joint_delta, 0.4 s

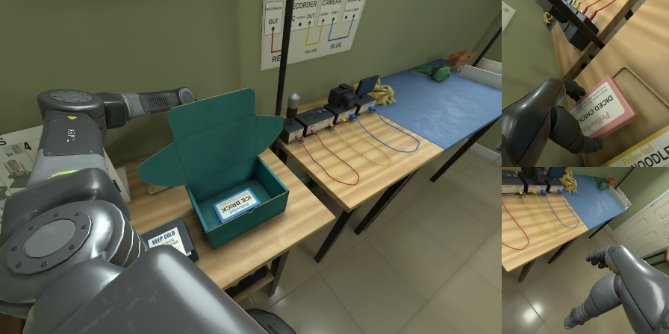R joints 99 39 -72 100 -112 93 -123, 518 -153 346, -1 0 -100, 100 0 -1, 96, tips 15 -12 123, 21 106 124, 4 106 125, -13 107 122, -28 104 102. L joints 87 74 -108 66 120 -36 -52, 503 576 76, 7 16 -98, -91 42 0, 74, tips 15 -3 124, 24 -92 125, 6 -92 125, -10 -42 56, -22 -42 51. Torso joints 362. Base. Head 37 46. Camera 59 52 595, 54 42 -73, 61 -79 0

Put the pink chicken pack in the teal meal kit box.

R501502501505501502503500 L502504500504499499500485t502470497i499516500m500515498r500500500l500500500 B491496552 E499500
